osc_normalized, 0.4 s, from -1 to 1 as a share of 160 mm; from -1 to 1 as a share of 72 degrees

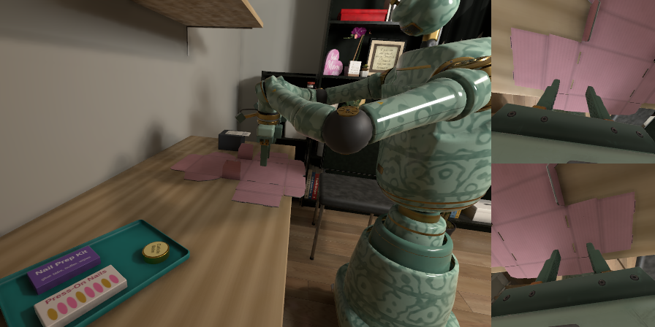R 548 -122 857, 0 12 -99, -1 -99 -12, 50. L 548 132 856, 1 -12 -99, 0 -99 12, 50. Base. Camera 465 902 1109, 18 -93 -34, -98 -20 5

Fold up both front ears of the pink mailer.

[-0.492, -0.228, -0.187, -0.028, 0.003, -0.002, 0.08, -0.496, 0.228, -0.183, 0.034, 0.002, 0.002, 0.08, 0.000, 0.000, 0.000]
